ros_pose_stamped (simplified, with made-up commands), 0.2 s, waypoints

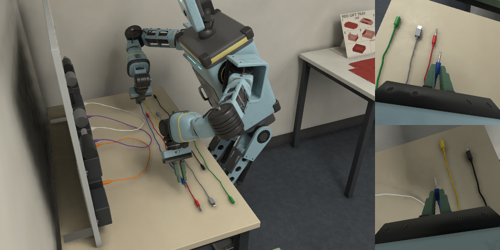R 368 -303 58, 1 -57 -82, -100 0 -2, 11. L 371 391 57, 0 57 -82, 100 0 0, 12. Base. Camera 720 1458 1007, -28 -80 -53, -94 35 -3
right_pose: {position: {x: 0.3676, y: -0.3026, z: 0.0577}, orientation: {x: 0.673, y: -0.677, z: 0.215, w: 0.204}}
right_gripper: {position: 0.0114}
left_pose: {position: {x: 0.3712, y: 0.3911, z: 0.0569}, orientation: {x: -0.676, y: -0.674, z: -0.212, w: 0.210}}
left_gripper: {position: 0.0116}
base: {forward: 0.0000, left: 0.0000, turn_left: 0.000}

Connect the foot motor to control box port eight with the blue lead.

right_pose: {position: {x: 0.3765, y: -0.2983, z: 0.1621}, orientation: {x: 0.674, y: -0.676, z: 0.215, w: 0.206}}
right_gripper: {position: 0.0000}
left_pose: {position: {x: 0.3828, y: 0.3544, z: 0.1571}, orientation: {x: -0.680, y: -0.671, z: -0.212, w: 0.209}}
left_gripper: {position: 0.0003}
base: {forward: -0.0001, left: 0.0000, turn_left: 0.000}
